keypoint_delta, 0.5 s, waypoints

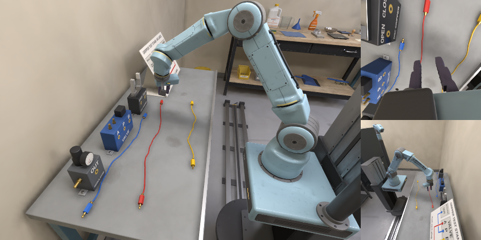R -76 458 795, -9 97 24, 94 0 35, 28. Camera 608, 2 62 79, 100 -4 0

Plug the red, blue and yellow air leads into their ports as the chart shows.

R471603605519493547525493512
